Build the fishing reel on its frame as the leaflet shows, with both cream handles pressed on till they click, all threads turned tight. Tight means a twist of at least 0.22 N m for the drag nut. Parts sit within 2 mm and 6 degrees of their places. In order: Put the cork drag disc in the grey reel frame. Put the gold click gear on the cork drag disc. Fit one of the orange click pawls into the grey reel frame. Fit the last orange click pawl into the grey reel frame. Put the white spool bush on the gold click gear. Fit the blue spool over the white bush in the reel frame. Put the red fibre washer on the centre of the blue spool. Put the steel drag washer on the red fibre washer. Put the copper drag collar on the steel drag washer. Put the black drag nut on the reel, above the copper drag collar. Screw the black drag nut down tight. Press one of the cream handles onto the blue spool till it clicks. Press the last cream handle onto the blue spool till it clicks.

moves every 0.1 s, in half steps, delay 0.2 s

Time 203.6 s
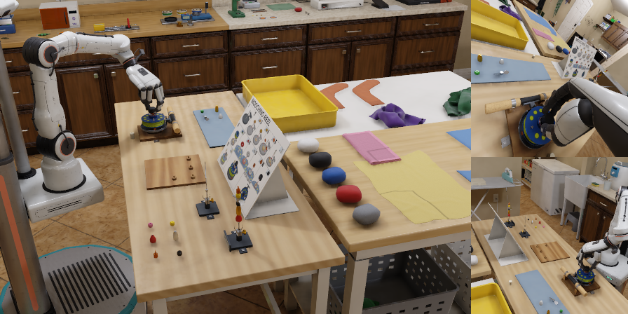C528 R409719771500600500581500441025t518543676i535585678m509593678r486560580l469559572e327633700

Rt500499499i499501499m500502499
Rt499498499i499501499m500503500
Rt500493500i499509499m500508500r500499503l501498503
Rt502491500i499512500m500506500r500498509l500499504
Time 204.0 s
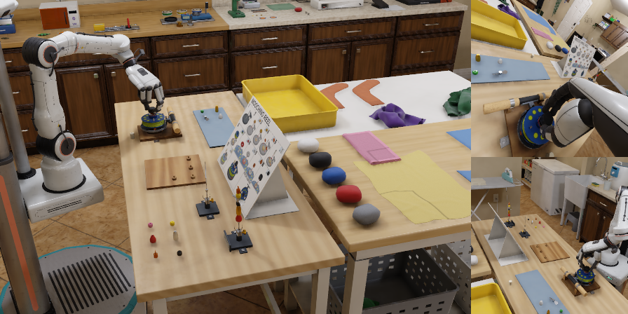C528 R408719770500600500580500440031t519540676i535589678m509595678r486559580l468559573e327633700

Rt502495501i499511500m500503500l501497507
Rt502499501i499504501m500499500r500499504l501499505
R500488500t501506501i499497501m500495500r500500506l501498507
R500464500t501507500i500492500m500495500l501499505
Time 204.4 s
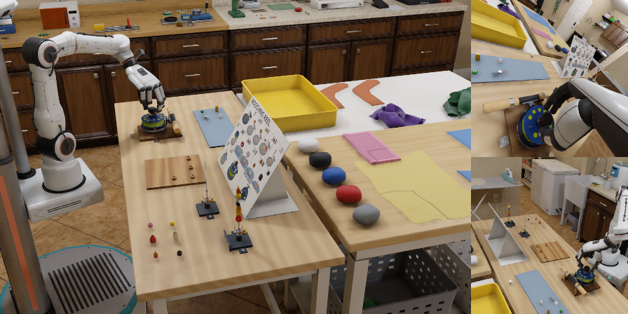C528 R408719770499600499580500440046t520533677i534601678m509600678r486557589l469556580e327633700

R499448498500504500500t501507500i500495500m500495500
R493446498500510500500t501504499m500499499
R482458493499516498500t501515496i499494498m500493497r500500498l500500498
R465480484500518500500t500502500i500499500m500499500r500500501l501500500
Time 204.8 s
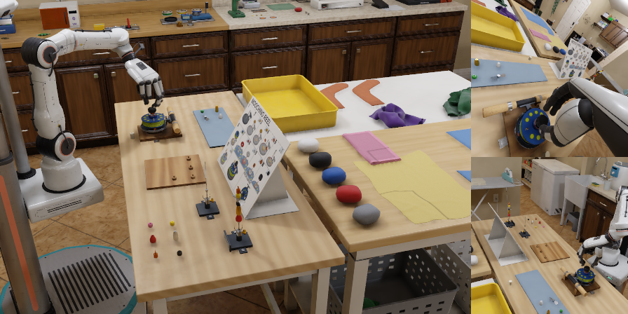C528 R408709770500600500578500438033t521541677i534595678m509594678r486557593l470555584e326633699

R449500473500520500500t501512497i499493499m500494499r500500498l500500498
R439510463498524501500t502518494i499490497m500491497r500500496l501501496
R441526465498528501500t500496501i500501501m500501501r500500501l500500501
R447550470500530503500t499487503i501505501
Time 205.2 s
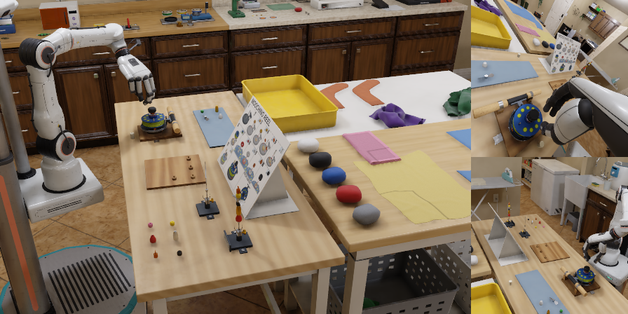C528 R398708765501600500568499426012t523554673i533587677m509588676r486557591l470556582e324633696

R458570474500530503500t498482505r500500503l500500503
R466582478500530503500r500500501l500500501
R474578485500528503500
R483562488498522501500
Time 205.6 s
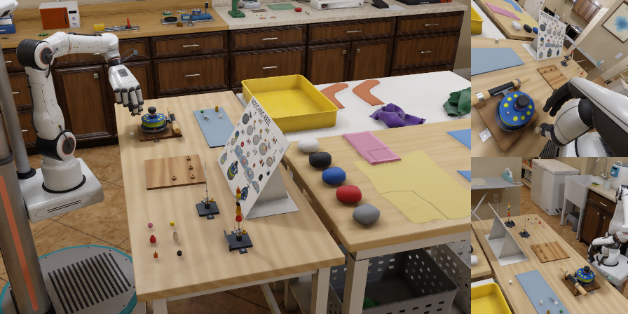C528 R388721760501600500550500413029t521542677i534592678m509592678r486557593l470556584e324633696

R491542492498514501500
R496530495500510503500
R499520498501508502500
R499516498501506502500
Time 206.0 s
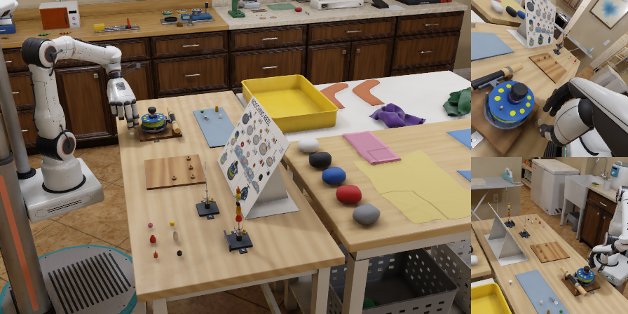C528 R385732758500600499538499407030t521541677i534592678m509592678r486557594l470555584e326633700

R499510498
hold
R500498497500500500500
R500498497
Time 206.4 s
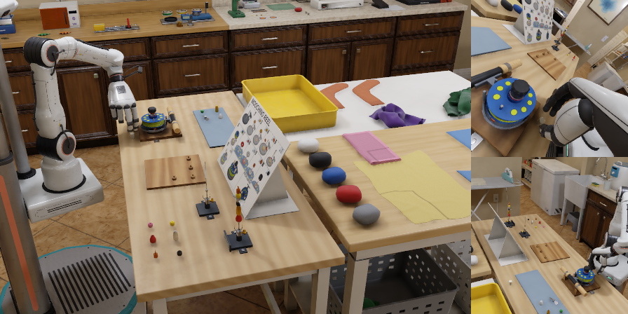C528 R385735758499600499535500406030t521541677i534592678m509592678r486557594l470555584e327633702

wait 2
R502514499
R502530499
R500532497
R500522497
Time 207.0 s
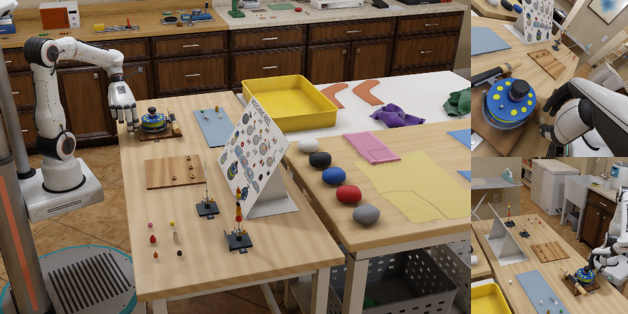C528 R385737758500600499535499406030t521541677i534592678m509592678r486557594l470555584e328633703

R500514497
R502510499
hold
hold
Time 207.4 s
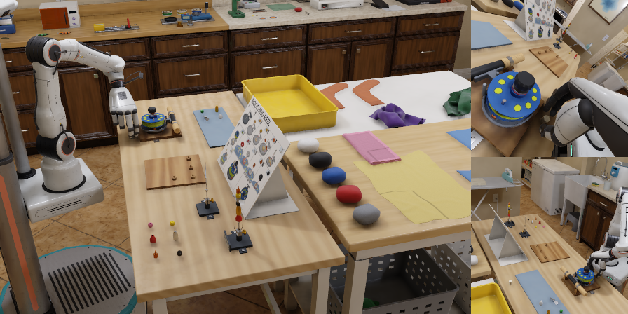C528 R386742758500600499535499406030t521541677i534592678m509592678r486557594l470555584e328633705

Rt500504500i500499500m500497500
R499500498t500506500i500497500m500495500
Rt500506500
Rt500505500i500497501m500495500
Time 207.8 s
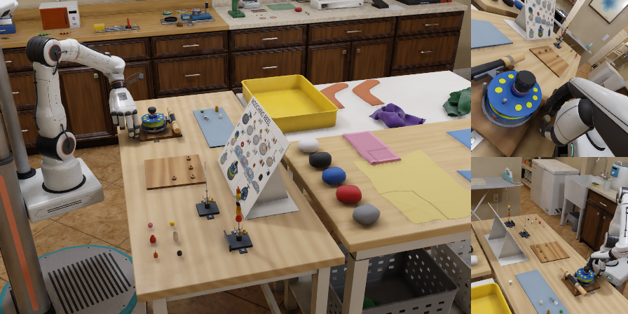C528 R385742758499600499535499406025t521544677i534591678m509590678r486557594l470555584e328633705

Rt500504500i500496500m500495500
Rt500504500i500496500m500495500
Rt500505500i500494500m500495500
Rt500505500m500495500
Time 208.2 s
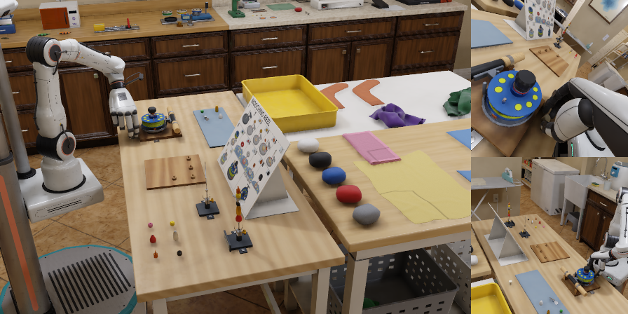C528 R385742758499600499535499406014t521549677i534587678m509584678r486557594l470555584e328633705

Rt499500500i500495500m501500500
Rt500503499i500498499m500498499
Rt500508497i499497499m500496498r500501498l501500498
Rt501513496i499496498m499494497r500500496l501501496
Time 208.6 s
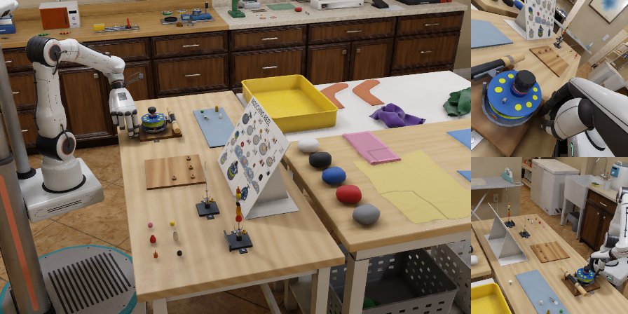C528 R385742758499600499535500406011t521550677i534582678m509582678r486557594l470555584e328633705

Rt501510497i499497499m500495498r500500496
Ri499496499r500500496l501501496
Rr500500496l501501496
Rr500500496
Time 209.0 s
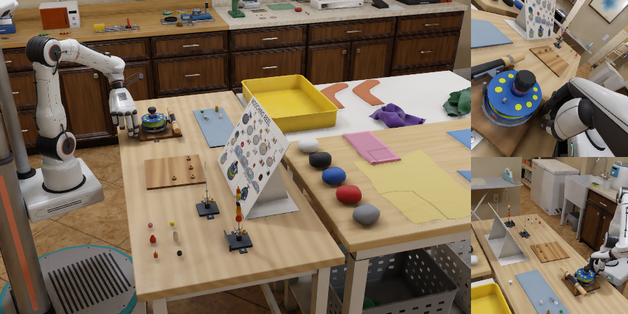C528 R385742758499600499535499406009t522552676i534583678m509582678r486557589l470556580e328633705

Rr500501496l500501497
R502498499r500501496l500501497
R502490499
R500480497r499501496l500501497
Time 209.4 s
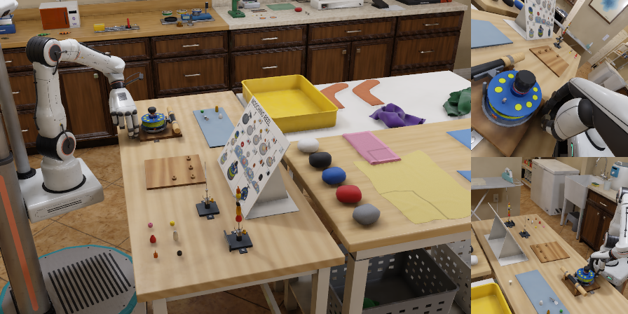C528 R385742758499600499535499406009t522552676i534583678m509582678r486558584l470558576e328633705

R499466496500490500500
R502454493500478500500
R508442487500470500500r500502498l500501499
R514438479500466500500t501510497i499495498m499494498
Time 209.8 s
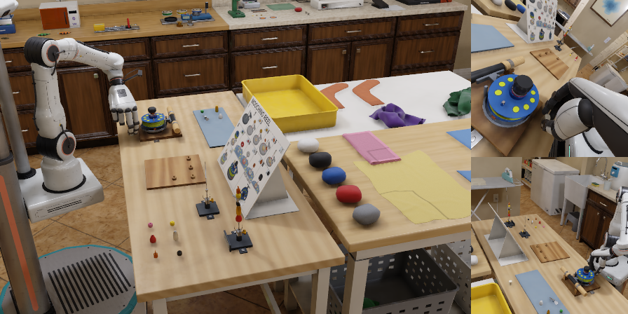C528 R386735758499600499543500410009t522552676i534583678m509582678r486558581l469559573e326633700

R519436475500466500500t501512497i499494498
R521438474499466498500t501512496m499494497r499502499
R522440473499466498500m500494497
R524440472499464498500
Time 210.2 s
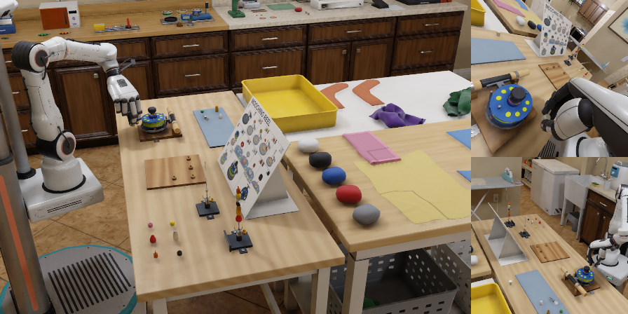C528 R389722753499600499564500423008t522553677i534583678m508581678r486560579l469560572e319633686

R528444474499466498500
R535446476502466499500
R543462490502466499500
R552478506499466498500
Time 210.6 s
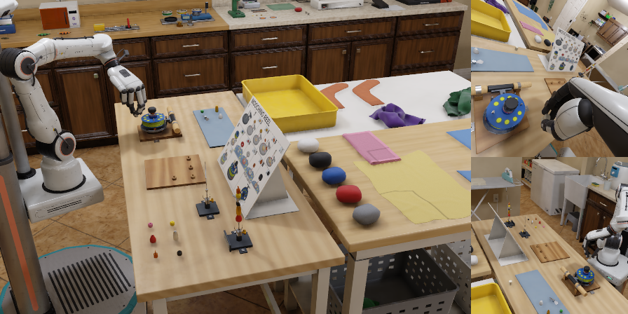C528 R396710748499600499582501443008t522553676i534583678m509580678r485561579l469560572e312636676

R550490530499466498500
R543496547500466497500
R536506553500468497500
R530514550503468498500
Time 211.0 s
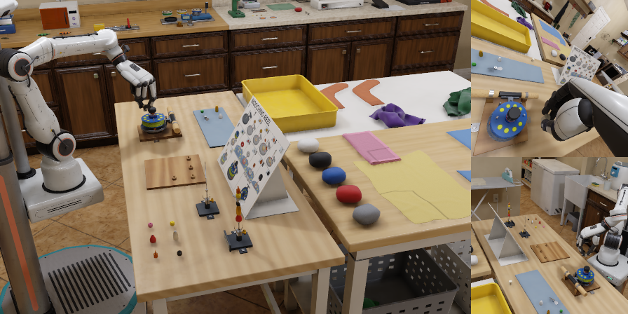C528 R406707753498600498594501467008t522553676i534583678m509580678r485561579l469560572e311636679

R517528532503474498500
R505540514503480498500
R500540503
R500530500
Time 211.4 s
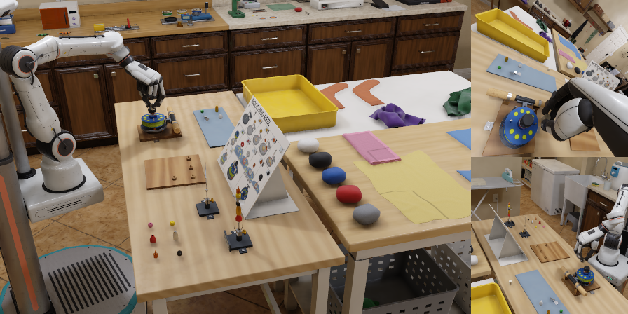C528 R410712760499600498599501486008t522553676i534583678m509580678r485561579l469560572e312635682

R500520500503500500500
R499514498t501508498i499496498m500497499
R499506498
hold
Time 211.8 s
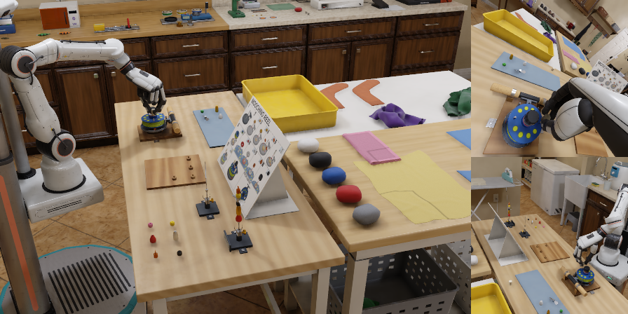C528 R410717760499600499599501488008t522553676i534583678m509581678r485561579l469560572e312635682

hold
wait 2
R497508500497500500500
R496516501496500501500
R498518501
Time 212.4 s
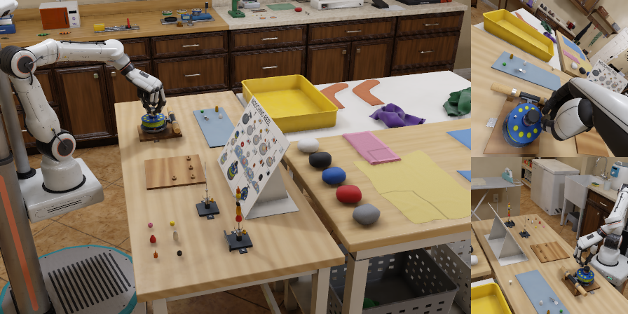C528 R410718761499600499599501488008t522552676i534583678m509581678r485561579l469560572e312635682

R503512498
R502508496
R500508497
R500508500
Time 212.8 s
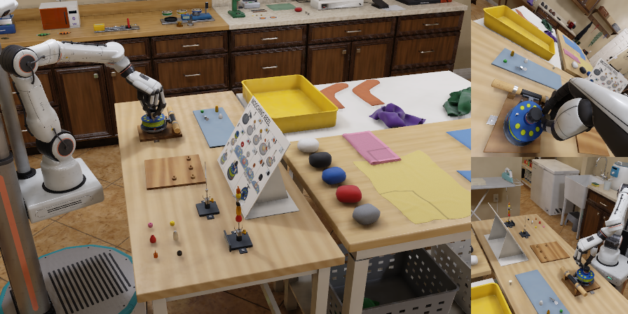C528 R410721760499600497599501488008t522552676i534583678m509581678r485561579l469560572e313635683

R500508500
R499508498
R499506498
hold
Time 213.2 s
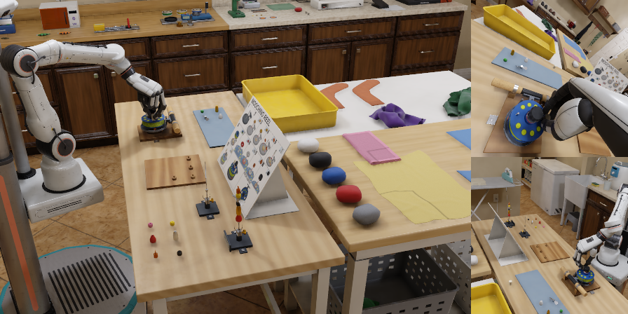C528 R410723761499600498599501488008t522552676i534583678m509581678r485561579l469560572e314634683

hold
Rt500510497i499494499m500495498
Rt500511497
Ri499493498
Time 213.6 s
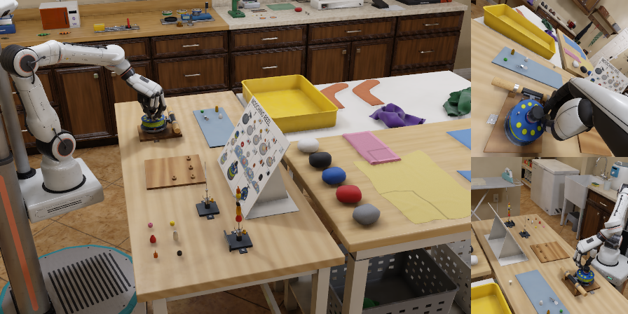C528 R409723761499600498599501488008t522553676i534583678m509581678r485561579l469560572e313634683

hold
Rt501516495i498492497m499493497r500500501
Rt503529489i497487495m499487494r500499502l501499501
R502502499t505540481i496481492m499481490
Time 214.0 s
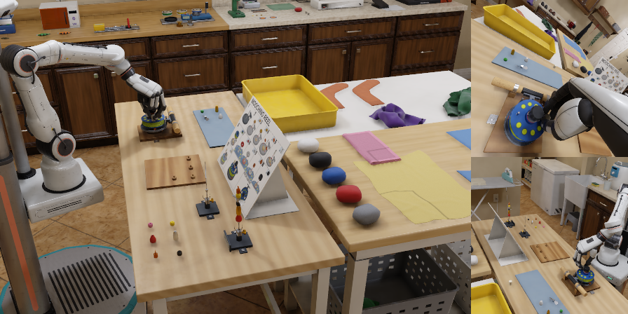C528 R410723761499600498599501488007t521553677i534582678m509581678r485561579l469560572e313634683

R502510499t505540481i496480492r500501500
R502518499i496479492m499481490r500501499l500500499
R500526497t505540482
R500534497t505541481i495481492r500500499
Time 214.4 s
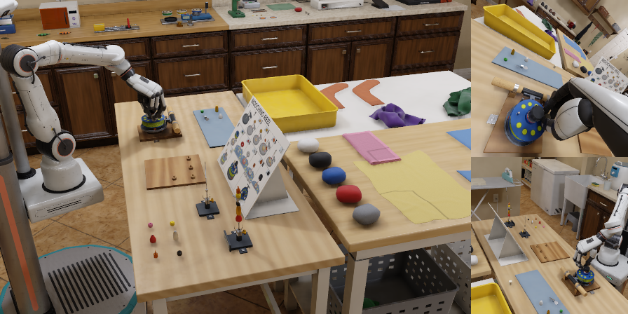C528 R410724761499600498599500488005t522554676i534581677m509580677r486561581l469559573e314634683

hold
R500530497
R500516497
R500504497
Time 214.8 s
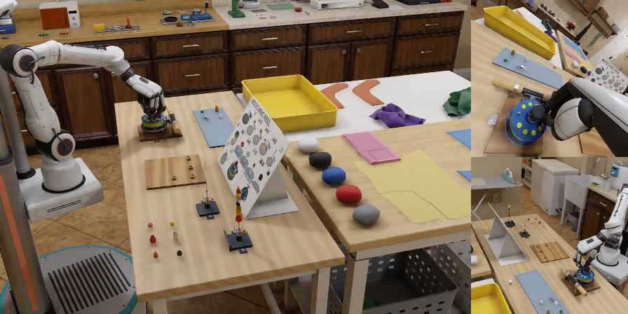C528 R410724761500600498599500488005t521554676i533581677m509579677r486561580l469559572e313634683

R500502497
R500502497
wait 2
Rt504535485i497483494m499484492r499501499l500501499
Rt503528489i498486495m499487494r499501498
R500498497t502521493i498490497m499491496l500501498
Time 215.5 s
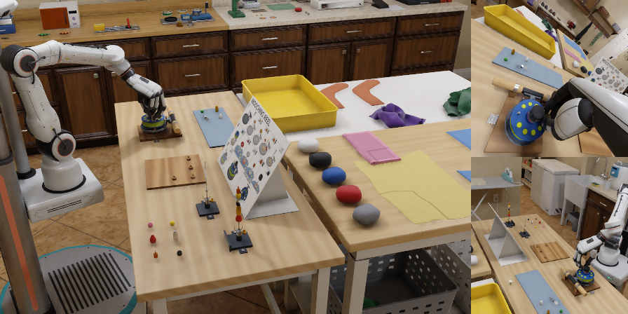C528 R409724761499600498599501488005t521554676i534582678m509579677r486561580l468559572e313635683

R502494499t501513496i498494498m500494498r500501498
Rt501510497i498495498m500496498r500501500l501500500
Rt501508498i499496499m501497499
R500496497t500506498r500500501l501499502
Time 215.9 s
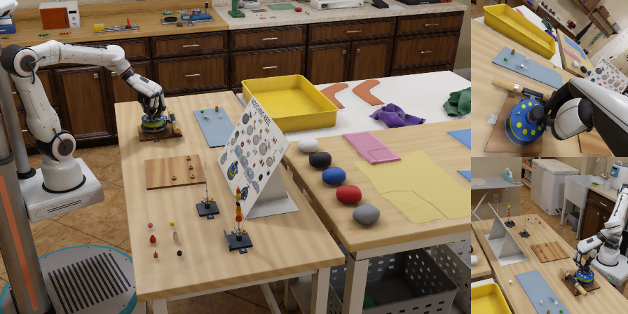C528 R409723761499600498599501488007t522553677i534583678m508580678r485562578l468560571e314635683

Rt500505498i499497499m500498499r500499502l501499502
Rr500498503l501499503
Rt500504499i499497499r500498503l502499503
Rr500498504l501499503
Rt500504499i499498499m500498499l501499503
Rt500503499m500499499
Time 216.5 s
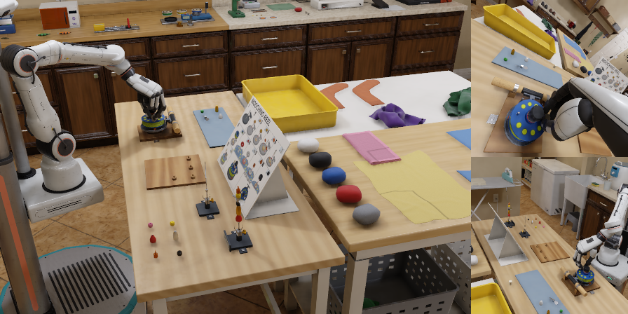C528 R410723761499600498599501488008t522552677i534583678m508580678r486560582l469558574e313634683

Rt500501500i500499500m500499500r500500499l500500499
Rt500499500i501500500m500501500r500501498l500501498
Rt500499500i500501500
Rt500498500i500502500m500502500
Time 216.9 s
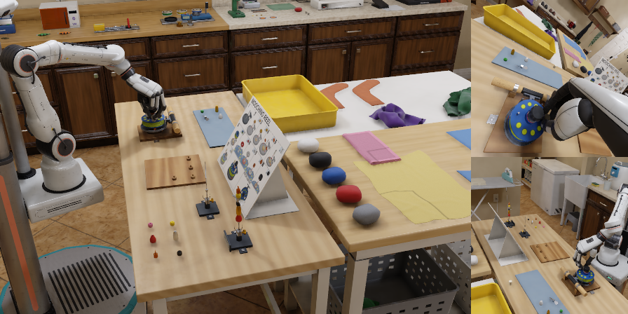C528 R410723760499600498599501488010t522551677i534584678m508581678r486559583l469558575e313634683

Rt500497500i499503500m500503500
Rt500494500i500506500m500507500r500499501l501499501
Ri500504500r500498506l501498505
Ri500502500r500498507l500499505
Rr500500505l500500505
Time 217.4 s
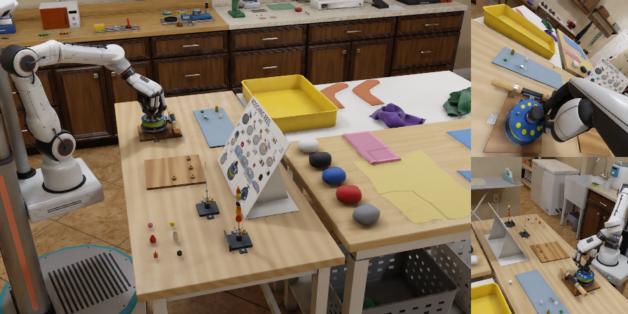C528 R410723760499600498599501488019t521547677i534588678m508586678r486559583l469558575e313635683

R500496500r500500503l500500504
R500472500i500499500r500500503
R502448499t500498500i500501500m500502500r500499504
R509438498500498500500t500496500i500503500m500504500l501499501
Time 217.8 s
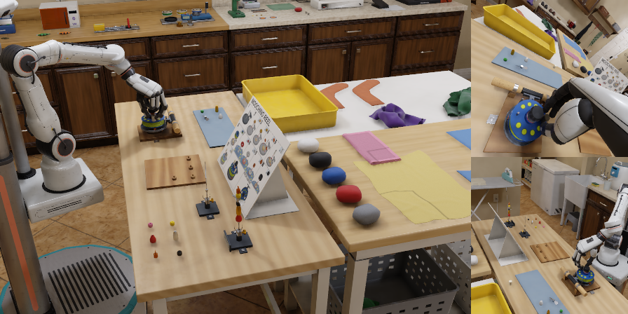C528 R409722761499600498599501488023t521545677i534589678m508588678r486558590l469557582e313635683

R520444497500496500500l501499501
R543464497500496500500r500500501l501499501
R565486496500494500500l501499501
R588506494500494500500
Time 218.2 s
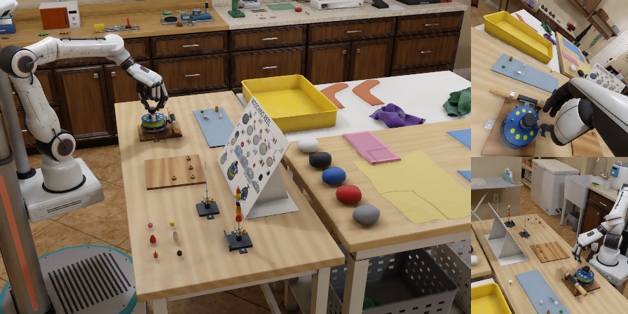C528 R413710760499600498599500490030t521541677i534592678m509592678r486557593l469556583e313634684

R600514492502494499500
R608518493502492499500
R605518493500492497500
R605520493502492496500
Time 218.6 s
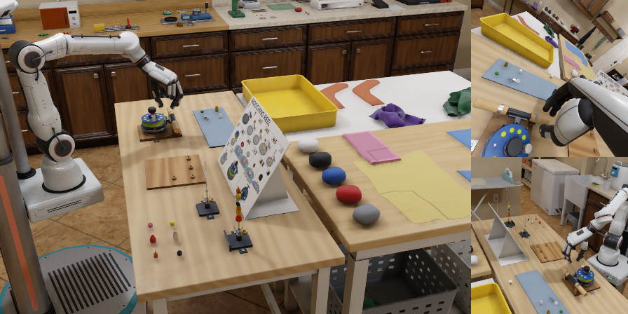C528 R432711760498600498600502495030t521541677i534592678m509592678r486557594l470555584e322633695

R604520494502492496500
R605518493502494496500
R607520492502494496500
R604520491502492496500
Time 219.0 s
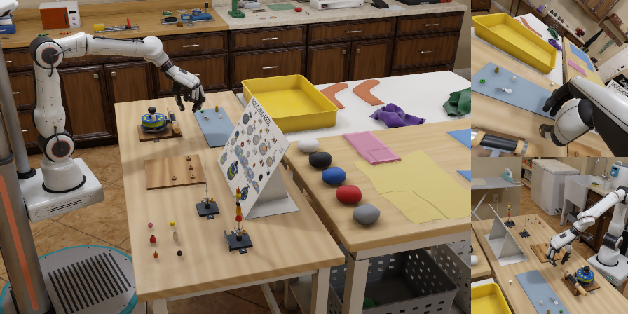C528 R455715759497600498600503501030t521541677i534592678m509592678r486557594l470555584e338634704

R605518493502492496500
R605518493502492496500
R604518494502492496500
R602518493502494496500
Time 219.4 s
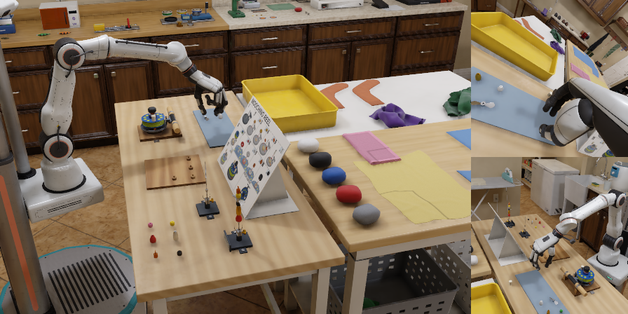C528 R478720758497600499600503507030t521541677i534592678m509592678r486557594l470555584e356639710

R605520493502494496500
R602522495502492496500
R596524495502492496500
R572526496502496496500
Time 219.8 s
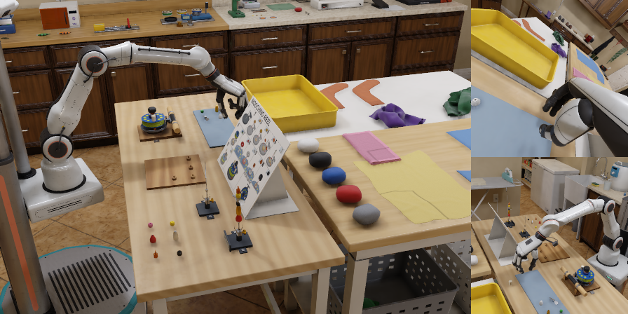C528 R501724756498600499599503513030t521541677i534592678m509592678r486557594l470555584e375650714

R552528496502496496500
R527528499
R510526500
R501518502500498497500
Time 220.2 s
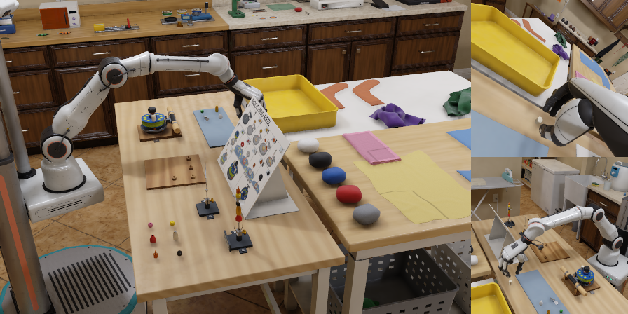C528 R516730756498600500598502517030t521541677i534592678m509592678r486557594l470555584e386660715

R498510501
R499506498
hold
hold
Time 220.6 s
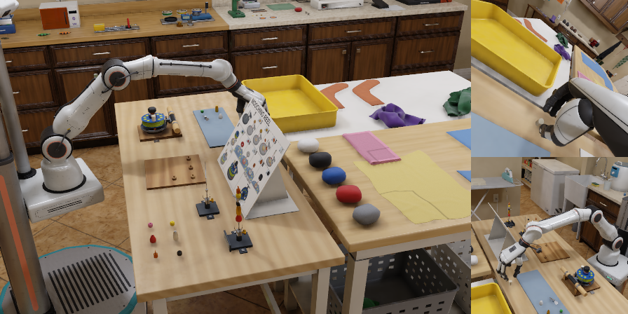C528 R516734756499600500598501518030t521541677i534592678m509592678r486557594l470555584e387660716

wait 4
R497498502
hold
hold
hold
